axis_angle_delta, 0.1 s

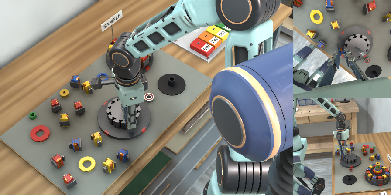R 406 -48 87, 1 -1 -100, 86 -50 1, 19. Base. Camera -115 505 1106, 41 -49 -77, -77 -64 0

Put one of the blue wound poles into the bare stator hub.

position: 0.0 0.0 -0.6; gripper: 0.0
base: 0.0 0.0 0.0
